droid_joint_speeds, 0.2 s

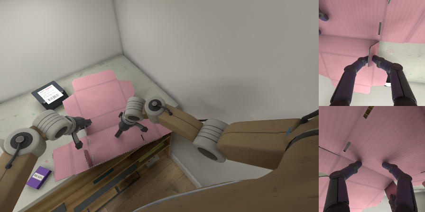R joints 29 -2 -30 65 -28 -62 -69, 488 -53 20, 37 24 -90, -59 80 -3, 49, tips 0 -33 146, 0 33 146. L joints 35 3 -33 69 -29 -65 -24, 538 94 70, 48 -15 -87, -1 98 -17, 0, tips 0 7 145, 0 -6 147. Torso joints 592. Base. Head -27 52. Camera 82 -34 655, 55 -28 -79, -46 -89 0

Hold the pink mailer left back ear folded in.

[0.00, 0.00, 0.00, 0.00, 0.00, 0.00, 0.00, 0.47, 0.000, 0.000, 0.000, 0.000, 0.000, 0.000, -0.25, -0.01, -0.03, 0.33, 0.16, -0.16, 0.25, 1.00, 0.000, 0.000, 0.000, 0.000, 0.000, 0.000, 0.000, 0.000, 0.000, 0.00, 0.00, 0.00]
